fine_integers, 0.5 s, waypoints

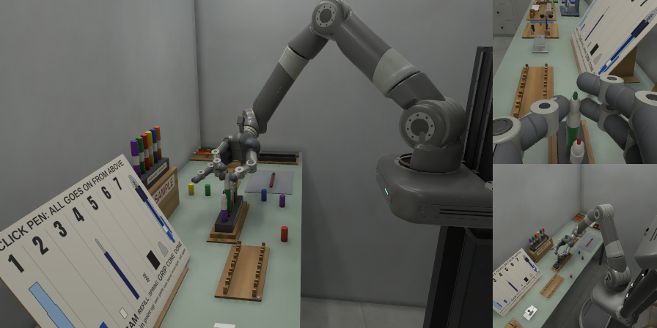R 565 -10 162, 13 93 -34, 99 -14 1, 9, tips 0 -17 176, 30 11 177, 0 15 178, -30 102 172. Base. Camera 365 950 522, 15 -94 -32, -99 -15 -1
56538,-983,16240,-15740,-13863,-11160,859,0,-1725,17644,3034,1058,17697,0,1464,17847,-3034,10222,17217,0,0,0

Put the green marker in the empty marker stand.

56734,-570,14377,-15682,-13796,-11236,0,0,-1225,17444,3034,1018,17713,0,738,17594,-3034,9933,17416,16,-1,6
